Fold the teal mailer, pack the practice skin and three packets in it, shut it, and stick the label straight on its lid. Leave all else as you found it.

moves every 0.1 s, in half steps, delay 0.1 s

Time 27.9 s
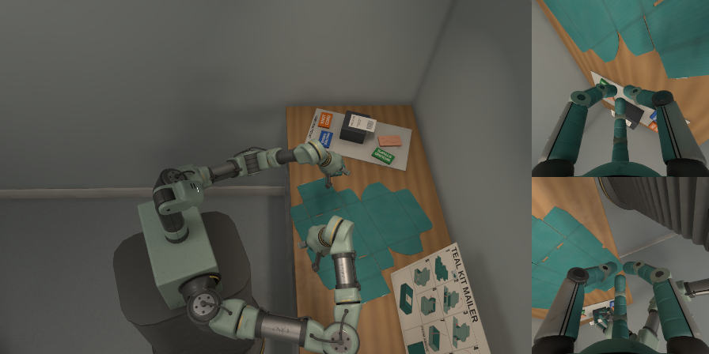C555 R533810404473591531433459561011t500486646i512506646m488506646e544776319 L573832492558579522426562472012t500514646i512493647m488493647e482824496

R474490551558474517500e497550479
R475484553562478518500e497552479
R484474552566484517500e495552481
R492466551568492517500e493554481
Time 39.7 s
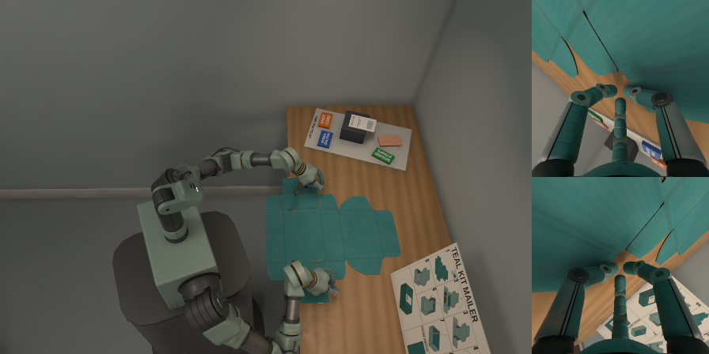C555 R557866388560579514577438518010t500487645i512507646m488507646e508860324 L555866498561579501421561498012t500513646i512493647m488493647e453839509

hold
hold
R512474500503488496500t500497502 L493468481494504501500t500510501i507496500m493496500
R528454500505472493500 L486442459485508506500t500521500i514492500m486492500
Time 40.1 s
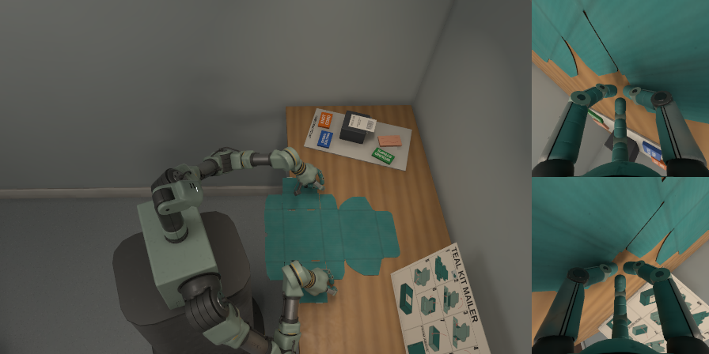C555 R556866388560579514577438517011t500487646i512507646m488507646e507860325 L555866497561579501421561499012t500513647i512493647m488493647e453839509

R544456501512454490500e522462435 L470442433476512508500t500528499i521488500m479488500
R550472502514442486500t500501499e491482430 L455464412468516513500t500524499i522487500m478487500
R554488503517434482500t500502499e471494427 L444486396461520516500t500514500i516491500
R558492503520426479500e474486421 L435492386457522517500t500505500
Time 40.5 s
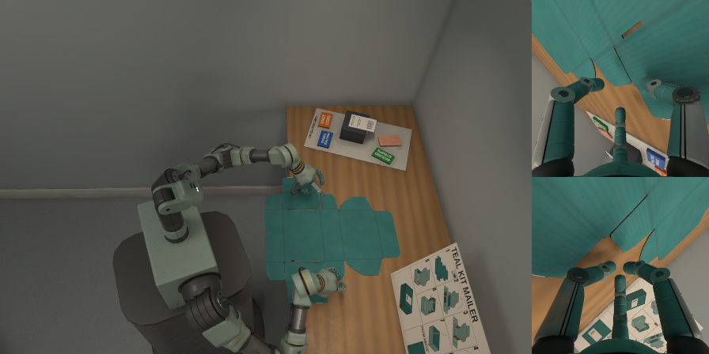C555 R563861390558574534567433532012t500485647i512507646m488507646e510856316 L550858486556581485418557496064t500543646i533481647m467481647e453836511

R562496502520422477500e488472423 L432496382454524519500
R567496500522422477500e504462438 L430496380452524519500
R569496501522422479500e520460461 L430498380452524519500
R569494501522424479500e536462490 L432498380452524519500
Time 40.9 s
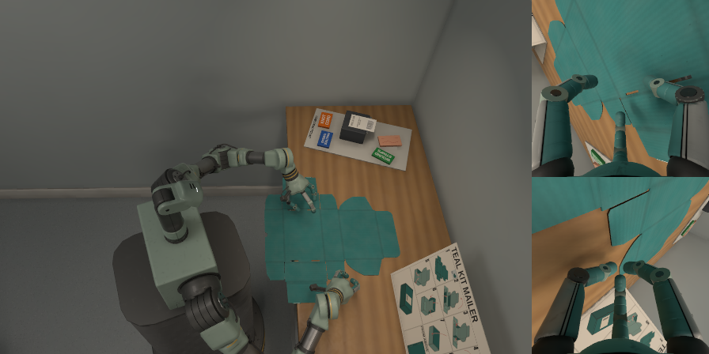C555 R573860391543564564540423549011t500486647i512507646m488507646e508852304 L538858465544579458412546494074t500545646i539478647m461477647e451837512

R564494502522430479500 L435498386455524517500
R546492501517450484500 L454498420468516513500
L472496457
L488496486493504503500
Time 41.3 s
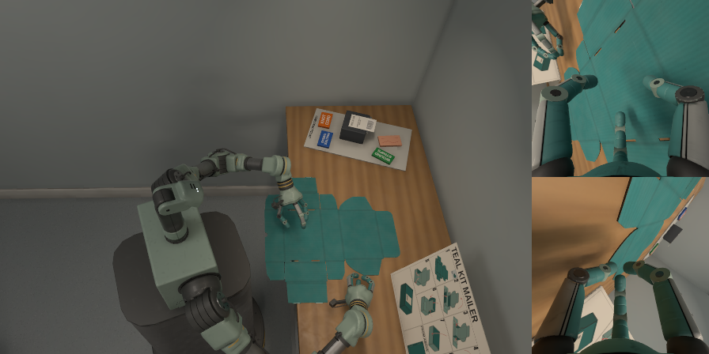C555 R582860392521553582514415551011t500486647i512507646m488507646e514846303 L529858448531570436407537495074t500545646i539478647m461477647e449841509

hold
hold
hold
R497500504 L498510500
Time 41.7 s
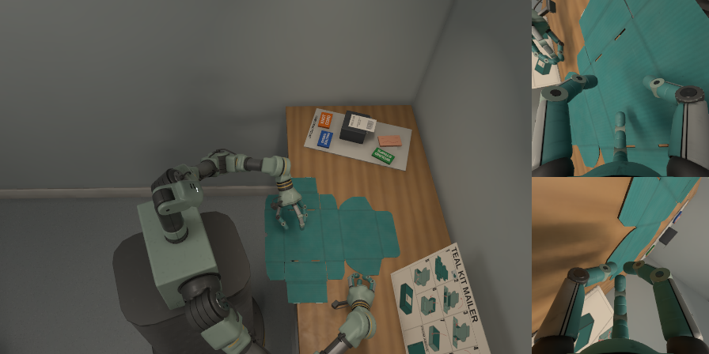C555 R583859392520552583512414550011t500486647i512507646m488507646e515846304 L528857447530569434407536495074t500545646i539478647m461477647e449841509

R497502508 L496522499
R494504509 L496532499
R495504507 L494532501501500496500
R495504505 L490520500501500482500
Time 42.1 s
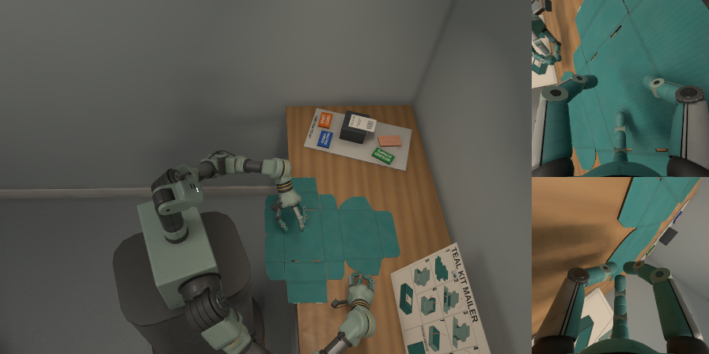C555 R582860393520552583512414550011t500486647i512507646m488507646e515846305 L528861447530569434407536495074t500545646i539478647m461477647e448843508

L486508500501500466500
L482502499501498454500
L482502501500498447500e419562463
L482502501501498445500t500502501e414566454
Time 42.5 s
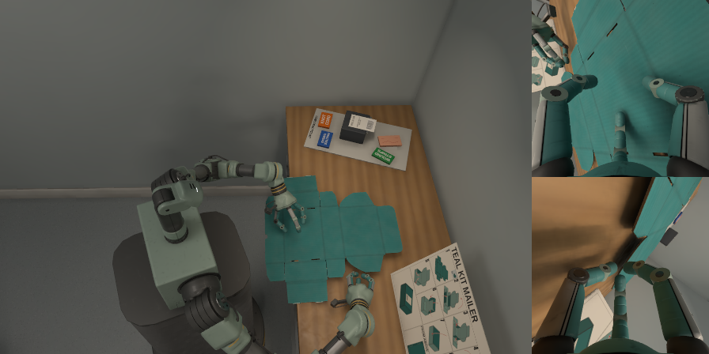C555 R582861394520552583512414550011t500486647i512507646m488507646e514847305 L526863447542563435415552495073t500544646i539478647m461477647e440849506

L484504501502500448500e419562449
L490504500502500462500m499501500e441542460
hold
L500502500t500503501
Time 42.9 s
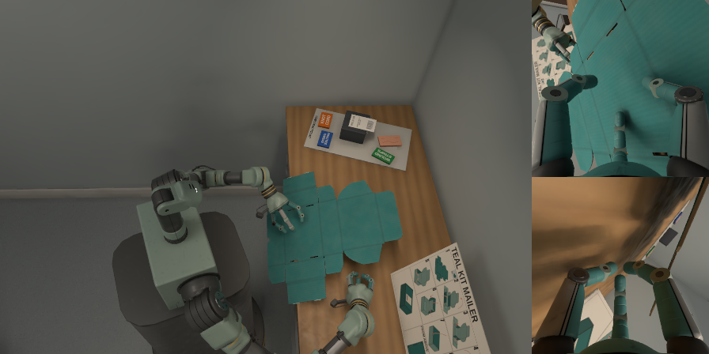C555 R582861394520552583512414550011t500486647i512507646m488507646e514847305 L524862447557550435431572496073t500544647i539478647m462477646e427858500

hold
hold
Lt500503500
R499496504 Lm498501501
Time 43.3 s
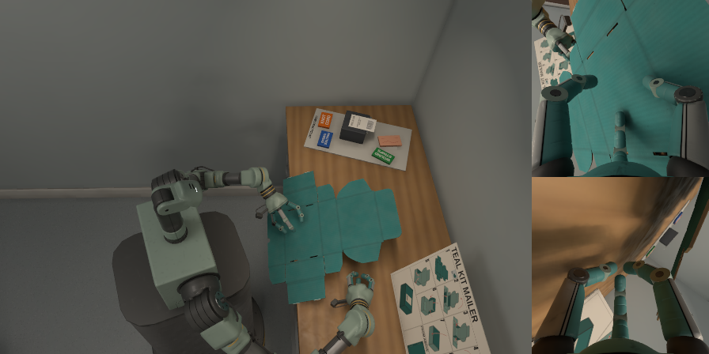C555 R582861394520552583512414550011t500486647i512507646m488507646e514847305 L524862447558549435432574495073t500544647i539478647m462477646e425859499

R498498524
R499500546 Lm497501500
R498500566
R497496572
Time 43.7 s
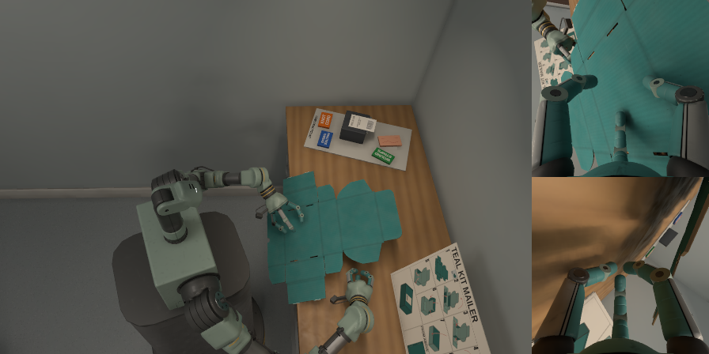C555 R582861399520552583512414550011t500486647i512507646m488507646e515847308 L524862447558549435432574495073t500545646i539478647m462478647e425859499

R494494574
R495490570 L502502500500500500500
R496488550 L508502499499500518500
R498484528 L514502498500500538500m497500501
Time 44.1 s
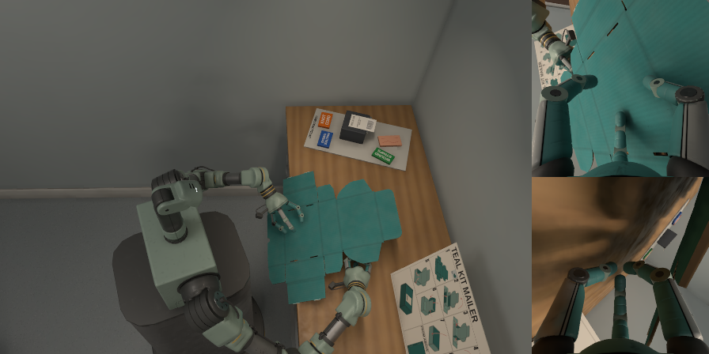C555 R582861411520552583512414550011t500486647i512507646m488507646e518849316 L524862447557549435432573495073t500545646i539478647m462478646e426859499

R498482510 L518502499500500553500
R497480506 L518504499501500561500m496501501
R497478504i500502501 L518506499500500563500t500501500m493502501e601438528
R497474504500498500500i501504501 L516508499500500563500t500498500m491502502
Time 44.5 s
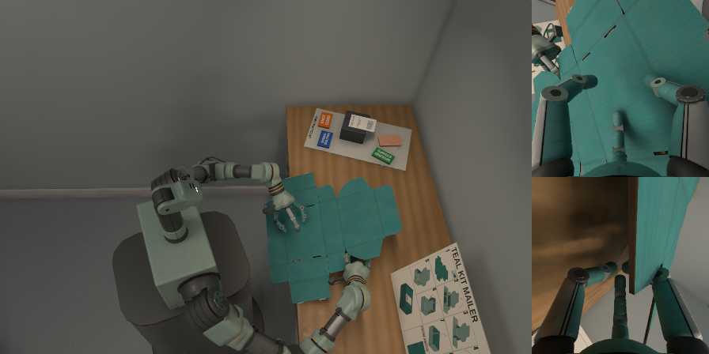C555 R581858413520552583512415551010t500486647i511504646m488507646e520848319 L527862447542563435415552495073t500547647i539478647m468475645e437851505

R495462505500488500500 L513512496500500553500m488501503
R491452509500476500500i502506501 L507516495500502538500m486502503
R481468517498466500500i502507502 L501520492498502524500m483503504
R470490524496460501500 L497518491m481504504
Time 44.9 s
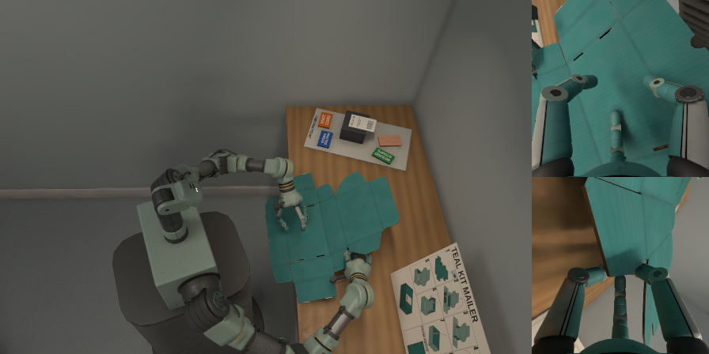C555 R580853414513552584507415551009t500486647i510503645m488507646e523845319 L529862448526572436405529494071t500545647i539478647m471473644e450841509

R456492523496464501500i503509503 Lm479505504
R443480517494472501500i505510503 L495516491m479506503
R433472514494478501500i508511504e510488500 Lm479507502
R427468511492482501500i509512504e507490497 Lm480508502
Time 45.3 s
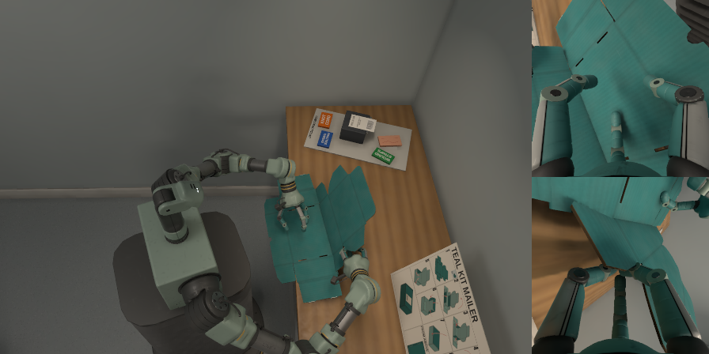C555 R574851416497554584497416554007t500486647i507503644m488507646e527841321 L529862448524573436404527494073t500545647i539478647m466472646e451840509

R425474510492484501500i511513505 Lm479508502
R423480512492484501500i512514505 Lm479509502
R423490514492490501500i513515506 Lm478510502
R421496512490496500500i513516506 Lm477509501
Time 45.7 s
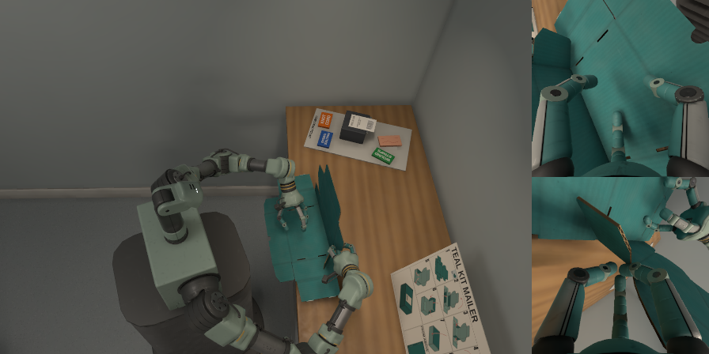C555 R562848417490558581492419557007t500486647i507502643m488507646e527839319 L529862448525573436404528494073t500545647i539478647m466474646e451840509

R419504513490502500500i515518508 Lm475509501
R421506516490506500500i516521508 Lm474508501
R441506517492506501500i518523509 Lm473503502
Ri520524510 Lm473500502
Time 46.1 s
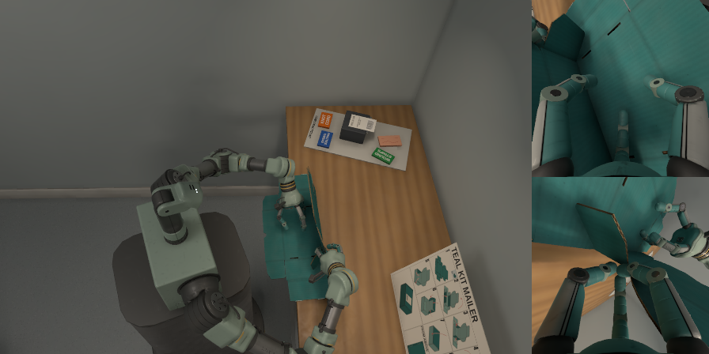C555 R551849416492563577491422562006t500486647i506499642m488507646e526840315 L529861448525573436404527494070t500545647i539478647m463487644e451840509

Ri521526511 Lm474493503
R487500518i523528511 Lm474490503
Ri524530511 Lm473487503
Ri526531511 Lm472485503
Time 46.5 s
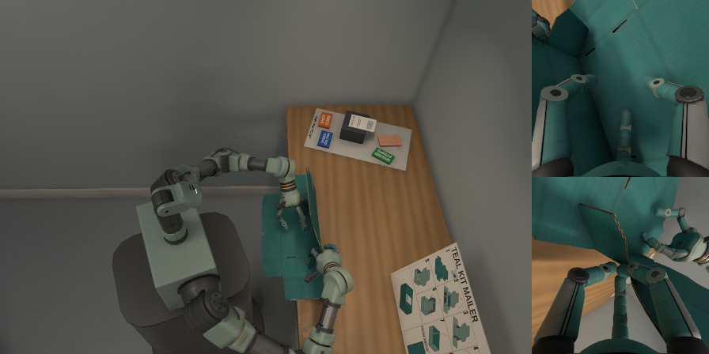C555 R549849416492564576492423563006t500486647i506499642m488507646e525840314 L529861448524574437404527494070t500545647i539478647m462491644e452839509

Ri527533510 Lm472483503
Ri528534510 Lm472482503
Ri529536510 Lm472481503
Ri530537510 Lm472480503
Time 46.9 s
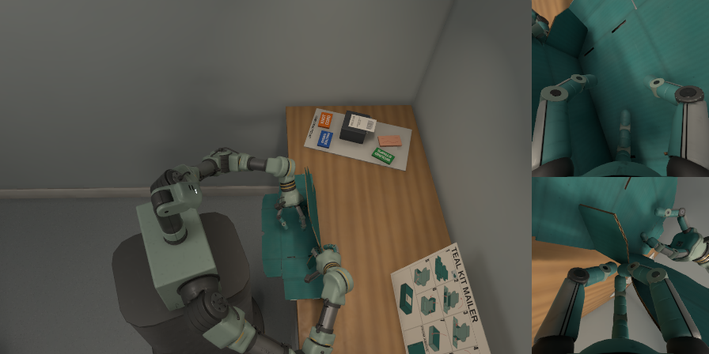C555 R549849416492564576492423564006t500486647i506500643m488507646e525839314 L528861448524574437404526494070t500545647i539478647m463489644e452839510

Ri531538509 Lm471479502
Ri532539508 Lm471478502
Ri531537507 Lm470478502
Ri532537507 Lm469480501
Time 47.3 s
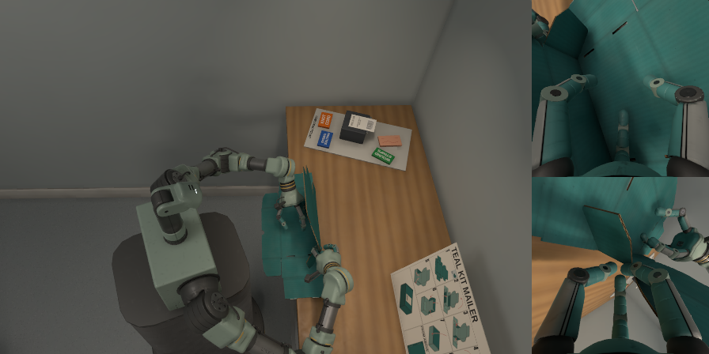C555 R549849416492564576492423564009t500486647i509504645m488507646e525839314 L528861448524574437404526494070t500545647i539478647m464486644e452839510

R487500520i532537506 Lm469479501
Ri532537506 Lm468478501
Lm469477501
Ri532536505 Lm469477500
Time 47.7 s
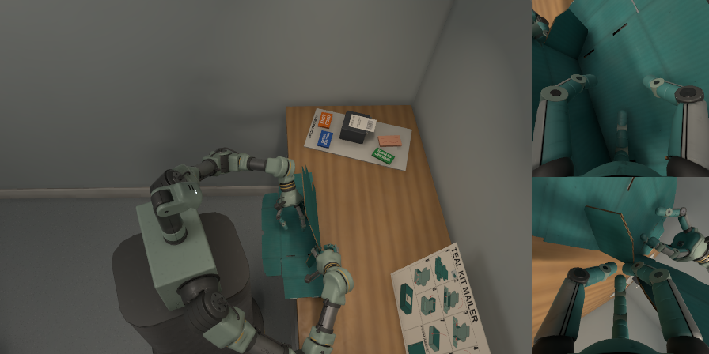C555 R549849416493564576491423564010t500486647i510506646m488507646e525839314 L528861448524574437404526494070t500545647i539478647m465484644e452839510

Ri532536505 Lm468476500
Ri532535505
Lm470484499
Ri495495500 Lm479495498
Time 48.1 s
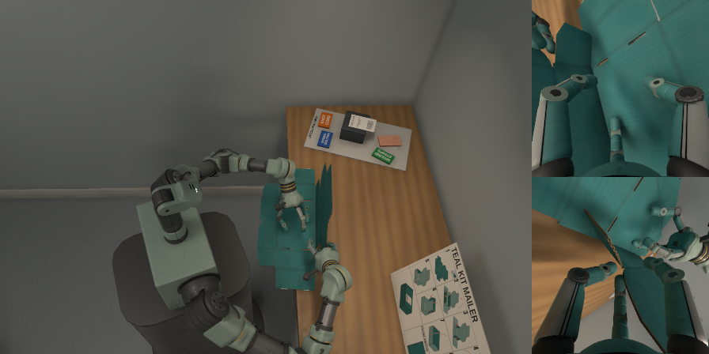C555 R548849418492564577492423563036t500486647i536536652m487506646e525840315 L529863448524573436404526494083t500545647i539478647m455462646e452840509

R514498498502500502500t500504498i488482499m506499498 Lm481498499
R547492497508494501500t500516492i503487499m520491488 Lm483502500
R580490496514494502500t500524485i494486496m530485477 Lm485505500
R596492495514500502500t500517490i499493499m523488483e512498528 Lm487507500
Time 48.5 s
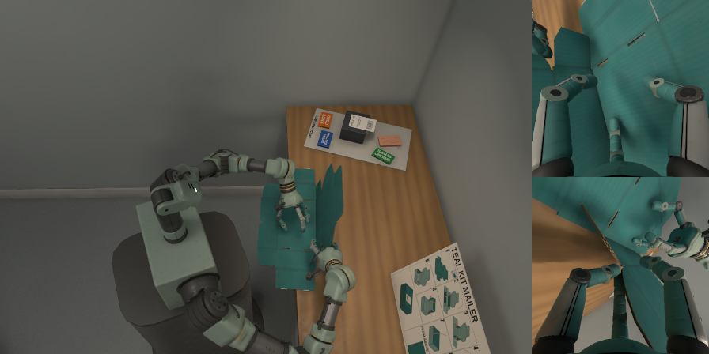C555 R552848418490562578492422561020t500494643i533523651m494503643e526840316 L528863448524573436404527494084t500545647i539478647m455461646e451841509

R600504494514510502500t500523492i490492493m526483485 Lm488510501
R596518493512516500500t500518496i500499496m520484491 Lm489511501
R590534492510522500500t500489504i492495499m490500504 Lm490513501
R586546493506524499500i491494500 Lm491515501
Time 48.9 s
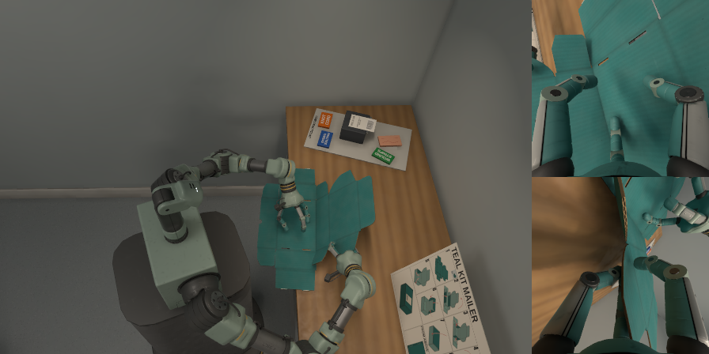C555 R569849418493555583495417555011t500498646i527516646m499509647e527840320 L529863448524573436404527494082t500545647i539478647m456463646e451841509

R578558492502528500500i490494500m490499499 Lm493517501
R570566493498530500500i482490498m494502500 Lm494519501
R554560492494528497500i479488496m497503500 Lm495521501
R531540495i475485494 Lm496522501
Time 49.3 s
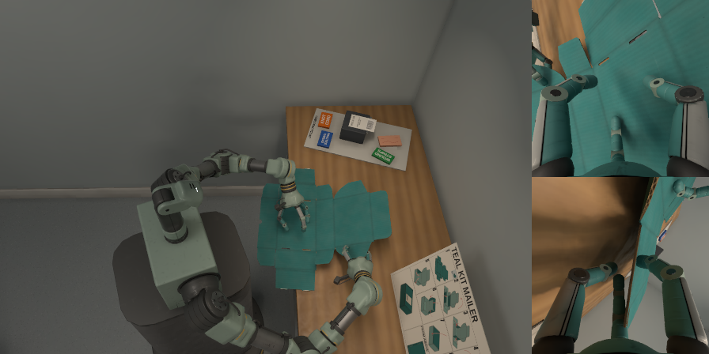C555 R582859417505554584505416554024t500486647i528517651m486504647e526843324 L529863448525573436404528495081t500545647i539478647m457465646e452841509

R515518496i473482491 Lm496522501
Ri473480489 Lm495521500
Ri473479487m502505500 Lm493521499
Ri475479486 Lm489516499
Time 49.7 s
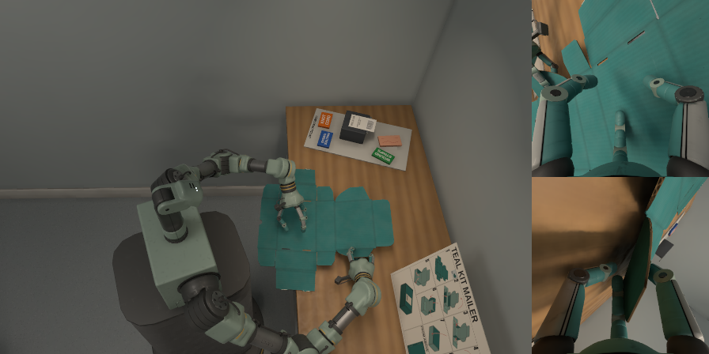C555 R585863417510555583507416554019t500486647i517516651m484503646e525845325 L529863448524572435404527495071t500545647i539478647m465481646e452841508

Ri476479485m503506500 Lm487512500
R501498494498500498500i477479484 Lm485508500
R502500486i477479482m504507500 L494506497t500496500i496502500m499504502
R509502445i477478481 L488486498t500488500i489506500m510503502
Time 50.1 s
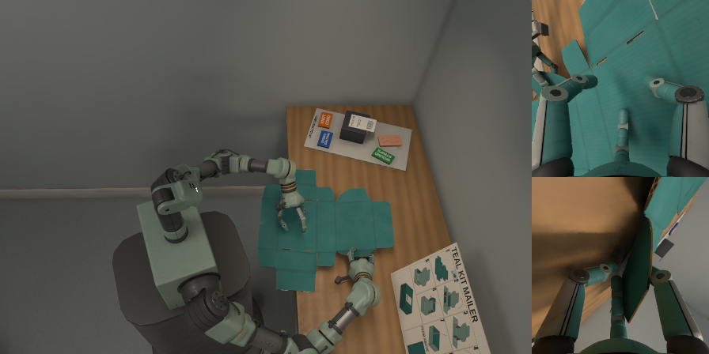C555 R585863417510555583508416554017t500486647i514514650m484502646e524845325 L529863447523572435404526495068t500545647i539478647m466487645e452841508

R510502400i477478481m506508501 L482466499500502500500t500488500m510501502
R487486380i479478482m507510501 L467462505500504488500t500487500i489506500m506498501
R456464384i482479483m508512501 L450476510502506472500t500496499i496503499m507500498
R425442395i485480485m510512500e459482388 L436494518504508462500t500486496i483510494m518509492e407532512
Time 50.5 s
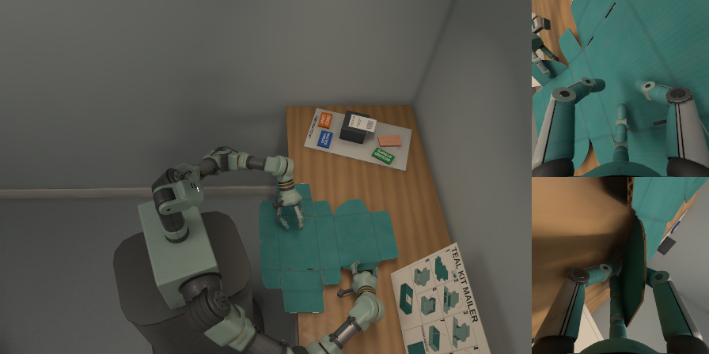C555 R585863403511555583508416554012t500486647i505509644m482500647e522844316 L526859448524572435404529496044t500531647i528484647m476487647e451839510

R407434410496498499500i488482487m510513499 L431500524505508458500t500495500i495503500m501500500
R385446435491500505500i490482489m511513499 L431504524505508458500t500490497i488507496m510505496
R368466461486502512500i491483490m511513499 L433506524503508458500t500502502i503498503m492495504
R355482481481504519500i493484491m511513498 L436506522503510456500m494496502
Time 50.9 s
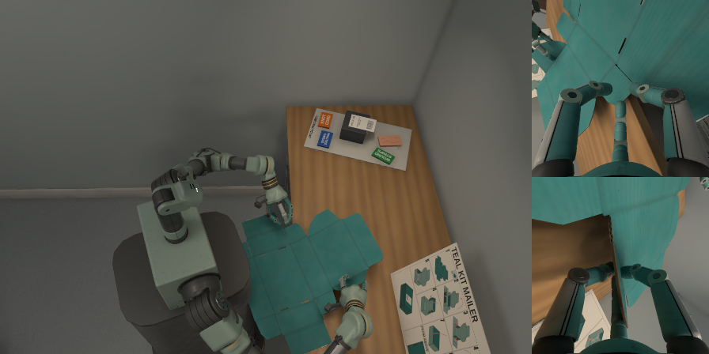C555 R570853388511557581510418556008t500486647i504504642m484503647e515841297 L515859451538566435414551501023t500522645i517490644m485491644e433844513

R351492495478504523500i494485492m512513498e480464446 L436506522503510456500
R363500519478504523500i496487493m516511495e501478482 L436506522505510456500i503498501e380524475
R385506549478502521500i497489495m517506494e525498524 L433508524505508456500t500501500e382522467
R413514589482502522500i497490496m518502493e553520577 L435508524505508456500e383520461
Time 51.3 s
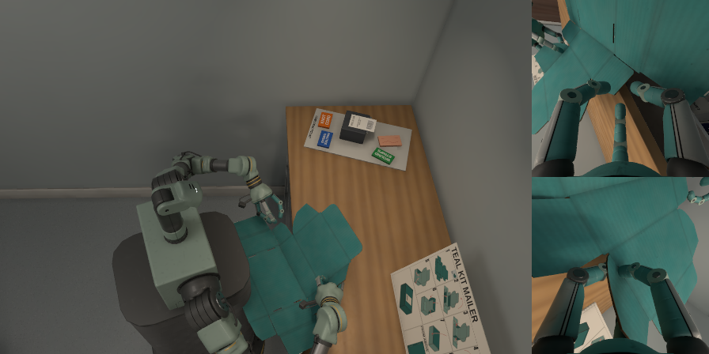C555 R549850388508567574521426564014t500484648i506501641m484518649e511834286 L505860455550556434430571507035t500525647i522487647m478487646e413848511

R438522624484502522500t500502499i497491498m517497493e568534622 L438508523503508458500e390518454
R453526646485502520500i496492499m514493494e571536651 L447510514503508458500
R476514652486504514500i493499500m512494494e570524661 L455512503503510456500
R484516649489504508500t500503498i493501500m512493494e554522660 L463516492505508456500
